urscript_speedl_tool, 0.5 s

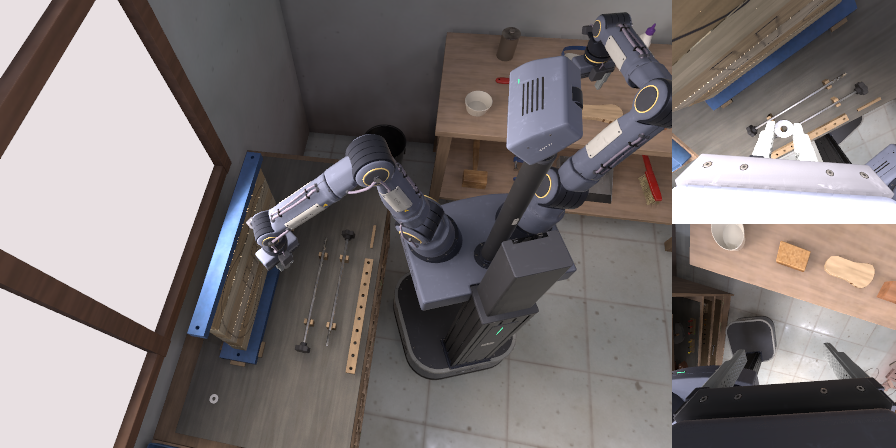R 631 1117 985, 0 100 0, 98 0 19, 110. L -262 1218 497, 0 100 -1, 75 0 66, 25. Base. Camera 1517, -8 89 45, 100 9 0

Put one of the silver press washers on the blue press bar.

speedl(in_tool([0.000, 0.000, 0.000, 0.00, 0.00, 0.00]), a=5) # right
rq_move(0) # right
speedl(in_tool([0.173, 0.078, -0.157, 0.00, 0.01, -0.30]), a=5) # left
rq_move(203) # left
set_base([0.000, 0.000, 0.000])
